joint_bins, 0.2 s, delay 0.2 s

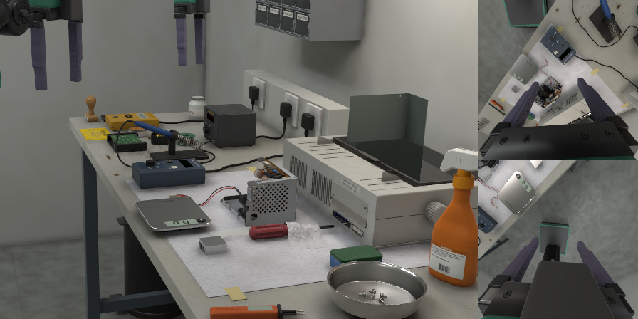R joints 118 28 -96 89 -66 98 -119, 389 -30 1104, 0 0 -100, 0 -100 0, 80. L joints 2 109 13 107 115 -91 24, 410 396 1084, 10 -9 -99, -7 99 -10, 80. Torso joints 754. Camera 1148 -1000 1327, -39 88 -28, 91 41 3

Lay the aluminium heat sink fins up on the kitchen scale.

128 128 128 128 128 128 128 255 153 102 96 125 112 142 120 255 128
